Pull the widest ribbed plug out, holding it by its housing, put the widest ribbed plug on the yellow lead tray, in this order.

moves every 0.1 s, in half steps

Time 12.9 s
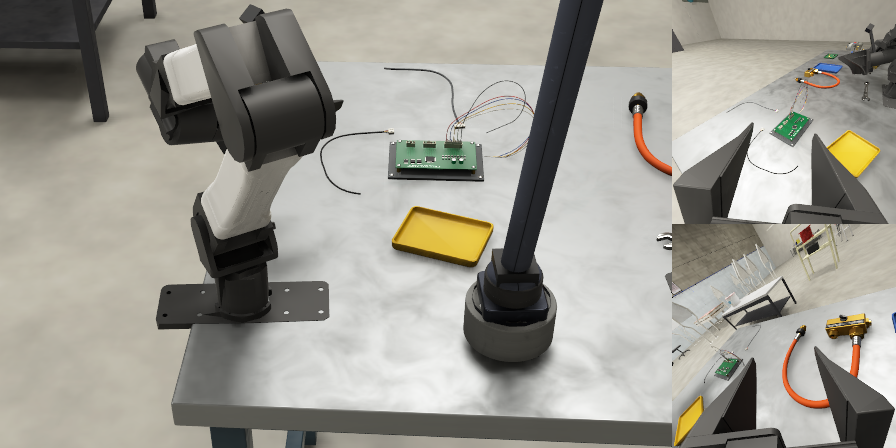C537 R627673541451520585585533541075 L495662533580527554548526416075

L500500500500500500460
L502502502503504505460
L507504505510508512460
L514506513520518524474
L519508520532528535500
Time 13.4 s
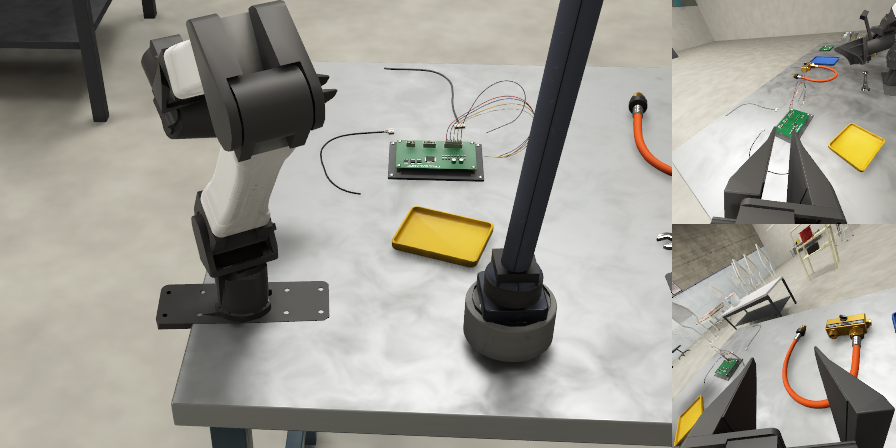C537 R627673541451520585585533541075 L497663533581531550538536415021

L523512527544538545500
L529516530553546553500
L533518533559552556500
L533522533559558554500
L533524529557560552500
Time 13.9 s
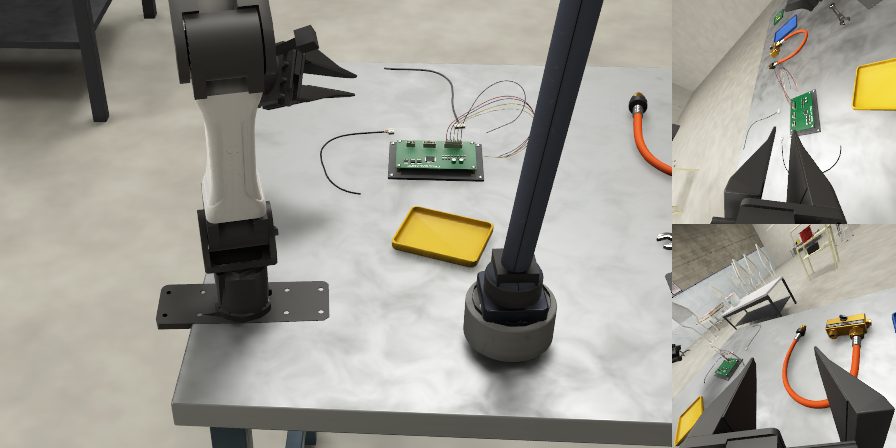C537 R627673541451520585585533541075 L504668540582547533481577439021

L534524527556562549500
L532524524555564545500
L530526526553566541500
L530526526554568539500
L530524524554570537500
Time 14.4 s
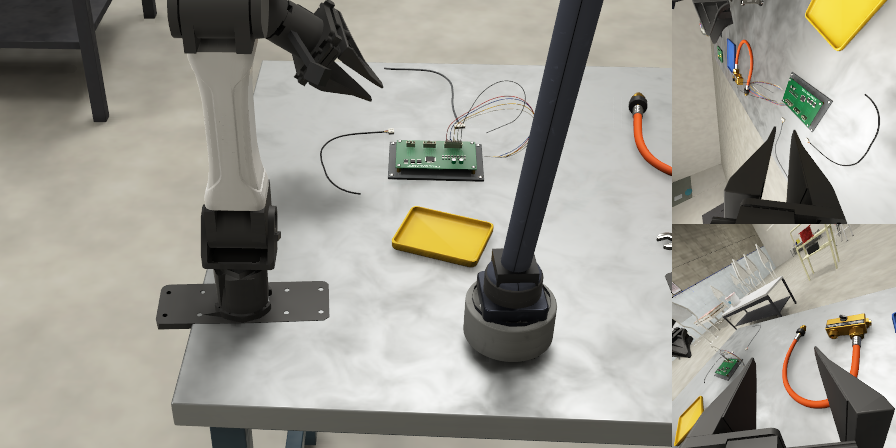C537 R627673541451520585585533541075 L511673547576563516436577504021

L530526524555572535500
L528528522553572532500
L528530522551576532500
L528530522549578530500
L527530521548578527500
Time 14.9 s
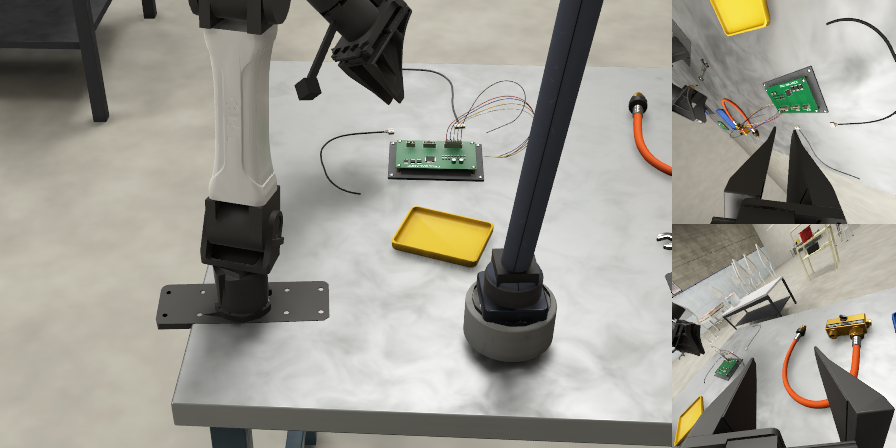C537 R627673541451520585585533541075 L518680552565576502447543573021

L527530517548578525500
L526530515545576523500
L522530512539572520500
L518530512532560516500
L519528510526548513500
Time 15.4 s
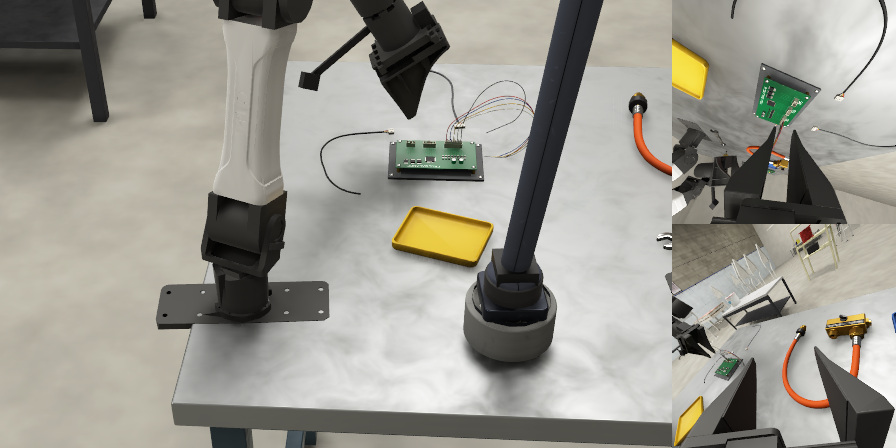C537 R627673541451520585585533541075 L523687555552586495495509599021

L517528507517530509500
L517526507509516504500
L511524504
L504520501500502502500
hold
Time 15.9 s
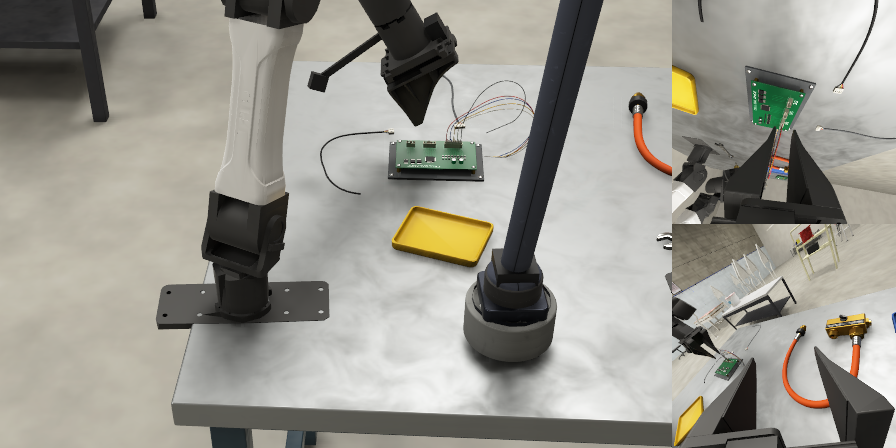C537 R627673541451520585585533541075 L525690556550587495505503600021

hold
L504514499
L518524499502502502500
L539532499504502503500
L555532502504500501500
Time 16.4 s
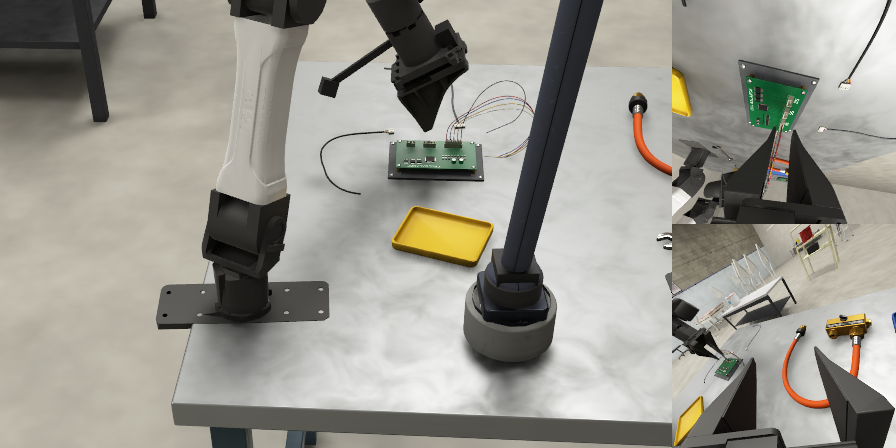C537 R627673541451520585585533541075 L530693556549587496506501600021

L562526504504500501500
L548522505
L535516507
L521510508
L517506509
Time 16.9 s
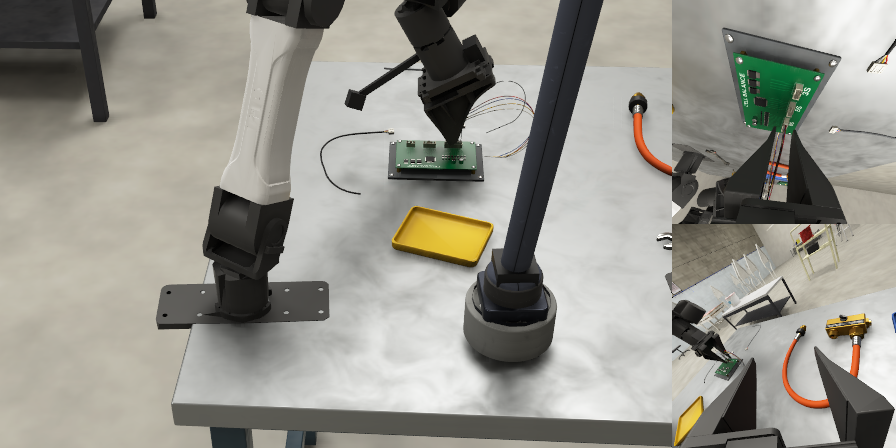C537 R627673541451520585585533541075 L538697556548587496507501600021

hold
L511504508
hold
hold
L503504505502500500486
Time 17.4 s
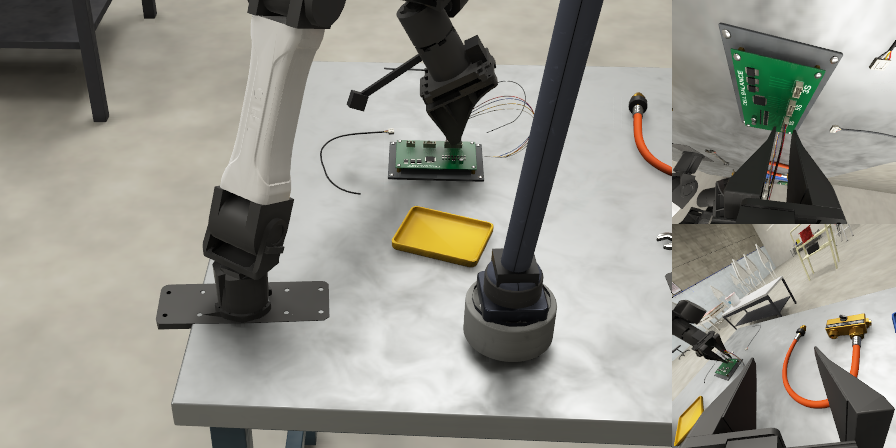C537 R627673541451520585585533541075 L538698556549587496507501600021

L500506500500500500500
L500514498498500502500
L501520496495500503500
L498522498
L498522498495500503500
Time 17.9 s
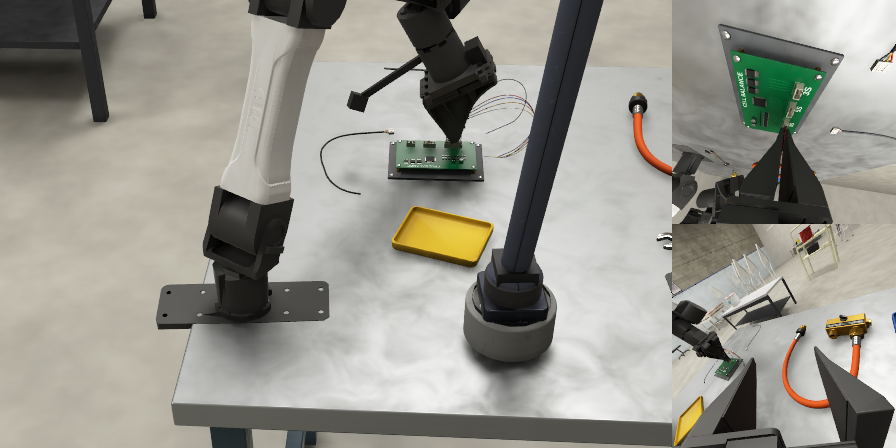C537 R627673541451520585585533541075 L538698556548587495507502600004

L499522496495500503495
hold
hold
L499522496
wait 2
L499504496
L499486496
L497472495
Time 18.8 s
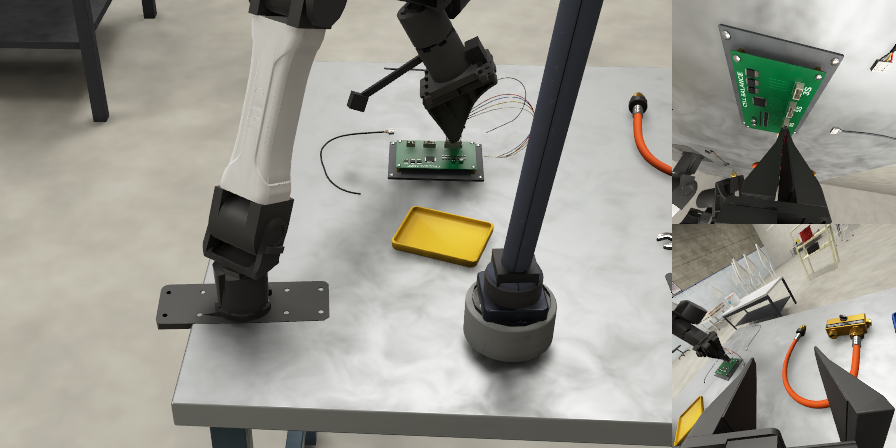C537 R627673541451520585585533541075 L538698556548588495507502600003

L497460495
L499446496
L499432494
L499424494
L496434491
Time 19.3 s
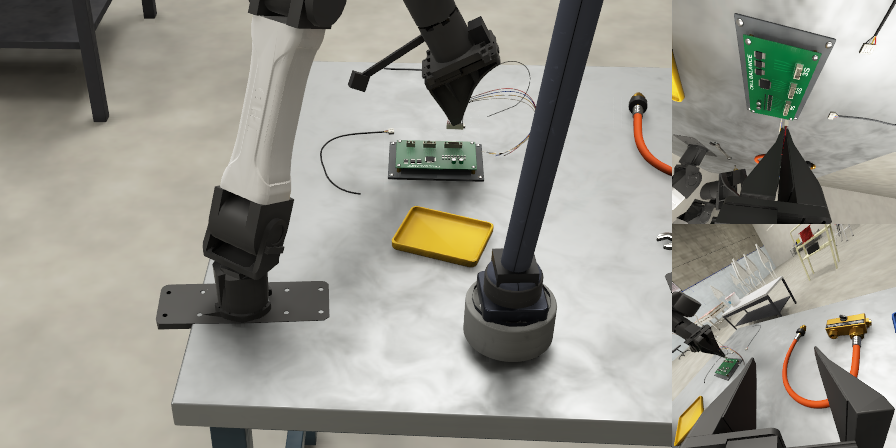C537 R627673541451520585585533541075 L538690556547588494507503600003

L496452489
L496466491
L499474496
L501480496
hold
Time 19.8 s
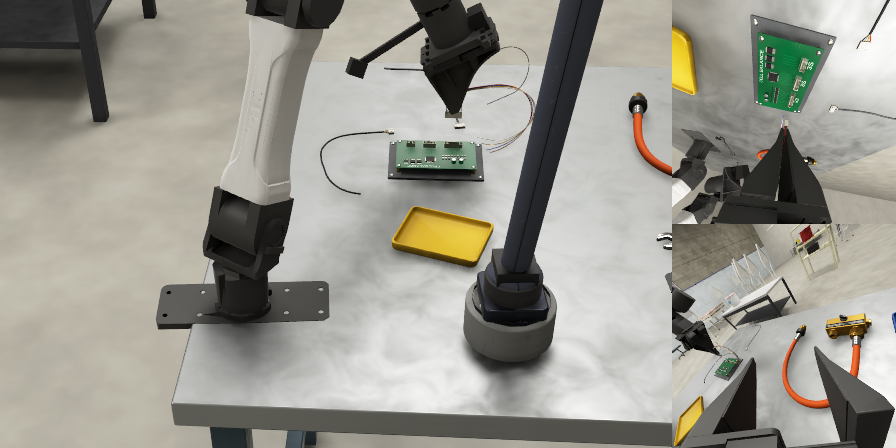C537 R627673541451520585585533541075 L538686555546588493507504600003

hold
hold
hold
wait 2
L499476482
L495468464
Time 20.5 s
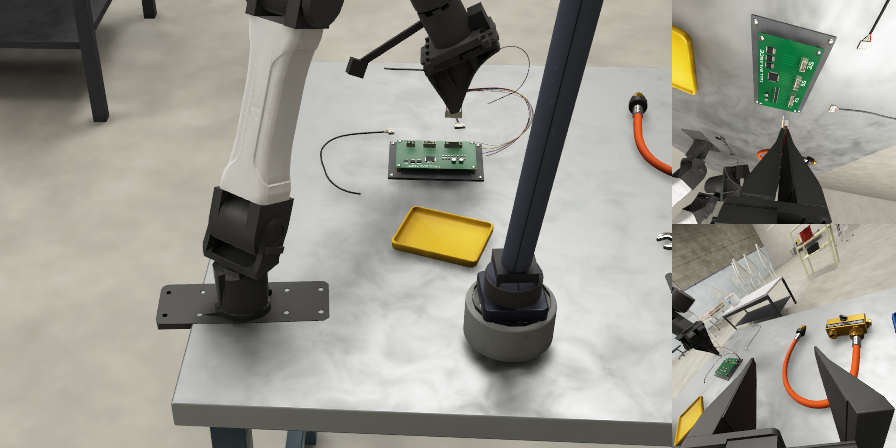C537 R627673541451520585585533541075 L538685554547588493507504600003

L485466438502500500500
L481474419
L477484404
L476492400502498502500
L476502400504498501500
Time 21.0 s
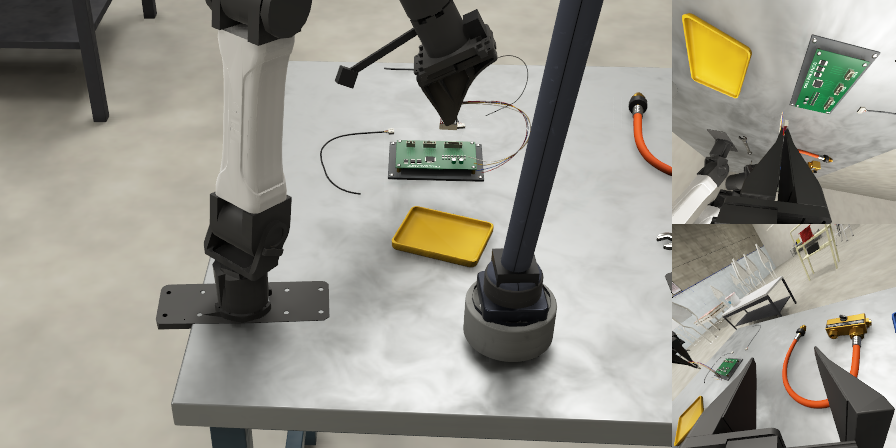C537 R627673541451520585585533541075 L534680535545589493507504600003

L477510404
L479524408
L480536413504498501500
L482544425
L484546442
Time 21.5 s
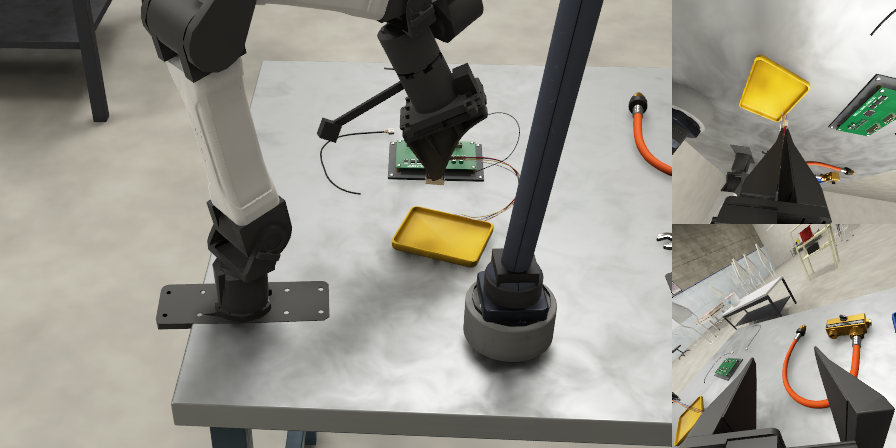C537 R627673541451520585585533541075 L528687513544590495507502600003

L489542461504500499500
L494534477
L498518489
hold
L502502500
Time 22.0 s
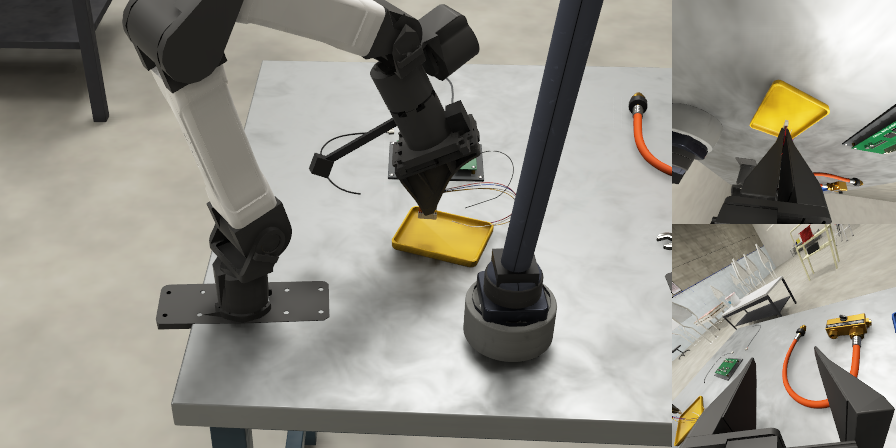C537 R627673541451520585585533541075 L526694508543590496507501600003

hold
hold
L504516499
L508530500
L509538498
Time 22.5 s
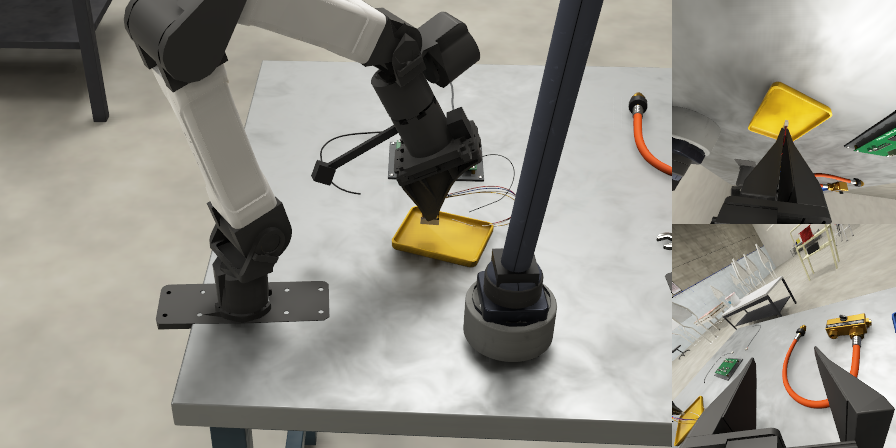C537 R627673541451520585585533541075 L527696508544589496507500600003

L508538500
L504532499
L502526500
hold
hold
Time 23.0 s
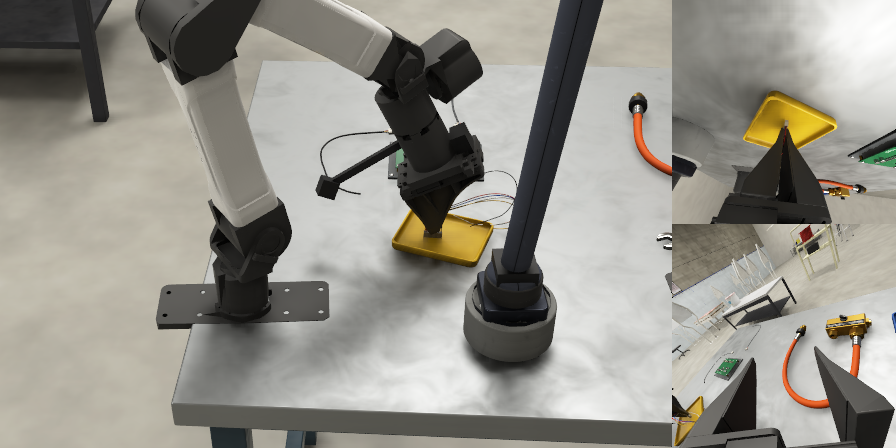C537 R627673541451520585585533541075 L528701508545589496507500600003

L500506500500498500523
L500502500500498500529
L500494498
L498480498502500500514
L496462499
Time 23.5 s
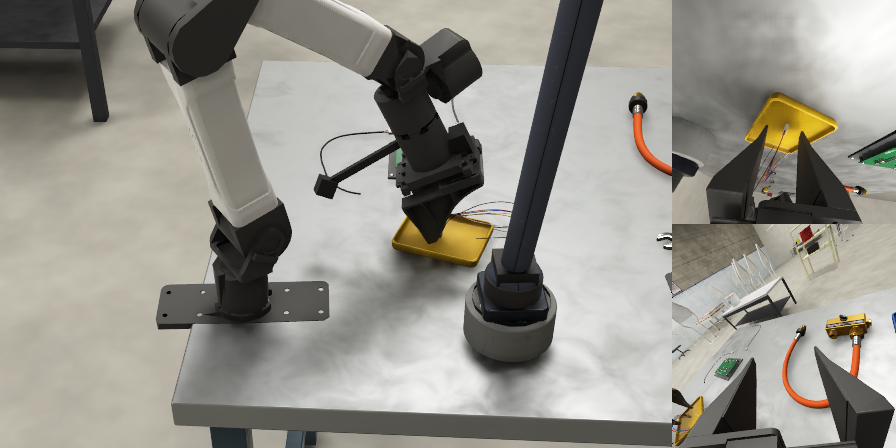C537 R627673541451520585585533541075 L527700507543590496507501600040

L495444503502500498515
L485430503
L473424501503500496520
L463424501
L459430500
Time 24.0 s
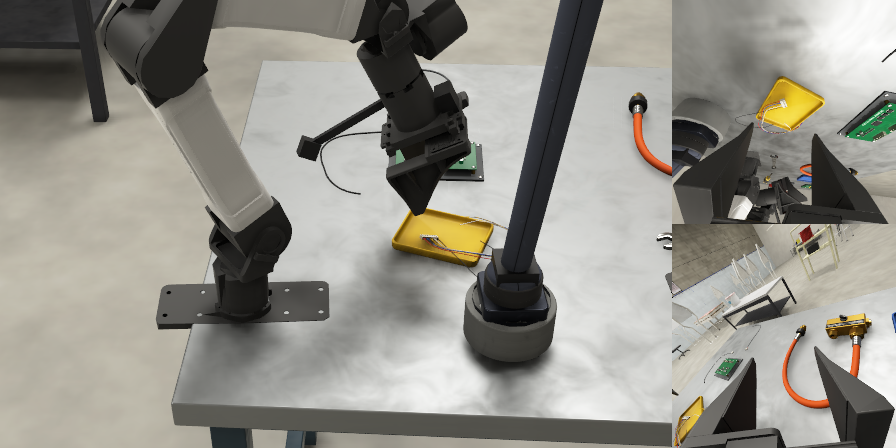C537 R627673541451520585585533541075 L522685507544590497507500600075

L464440499
L474454499
L486470499
hold
L498490500
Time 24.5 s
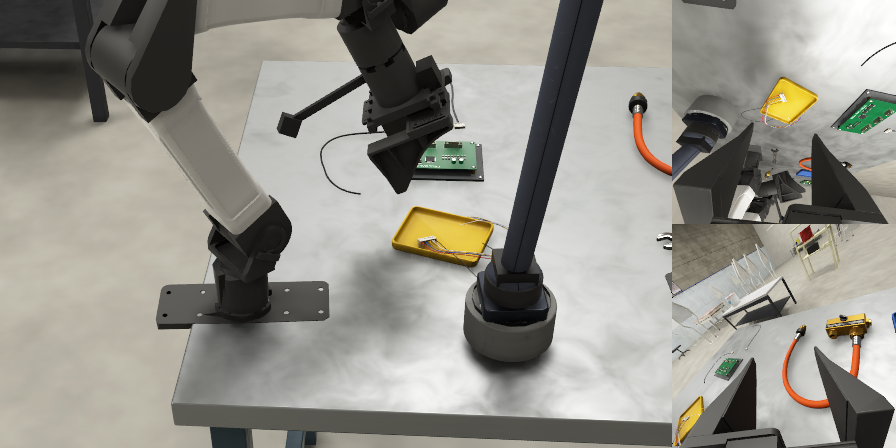C537 R627673541451520585585533541075 L517678507544590497507500600075

hold
hold
hold
hold
hold
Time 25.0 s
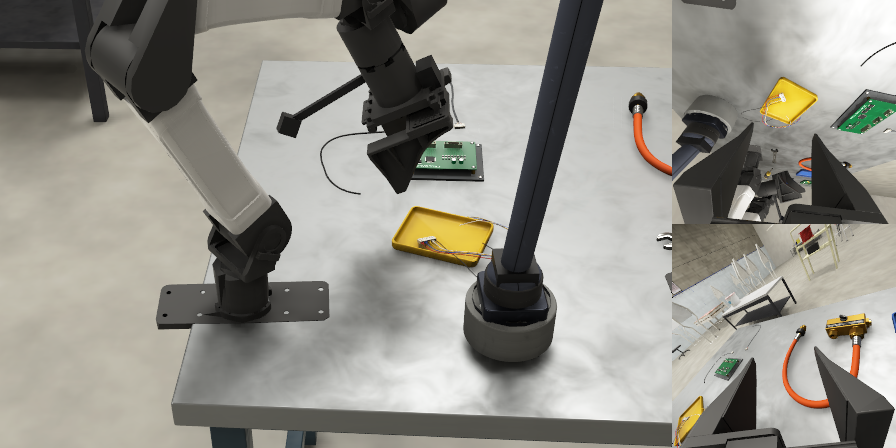C537 R627673541451520585585533541075 L517678507544590497507500600075

hold
hold
hold
hold
hold
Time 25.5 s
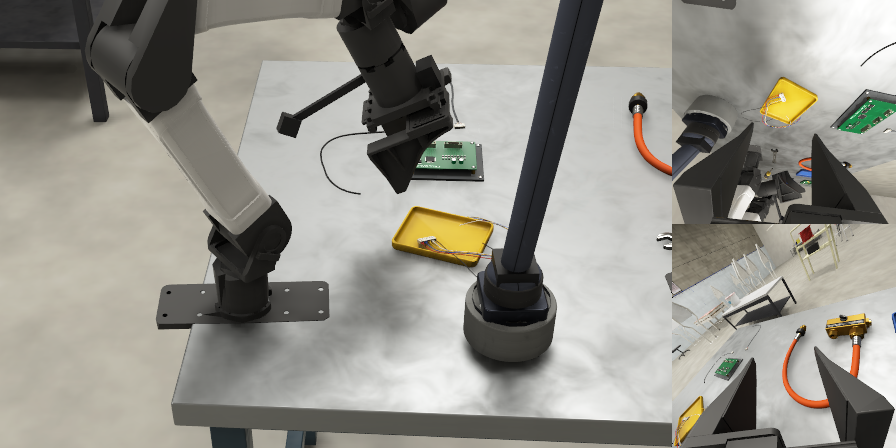C537 R627673541451520585585533541075 L517678507544590497507500600075

done
